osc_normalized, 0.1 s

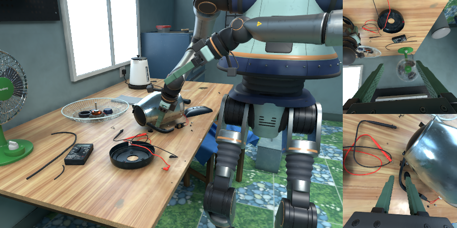R 16 -434 69, -28 -40 -87, -95 -1 30, 28. L 267 -283 327, 5 -81 -59, 100 6 -1, 80. Camera 983 -30 489, -88 -32 -34, -34 94 0

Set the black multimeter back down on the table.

[-0.013, -0.020, -0.036, -0.006, 0.015, 0.007, 0.30, 0.000, 0.000, 0.000, 0.000, 0.000, 0.000, -1.00]
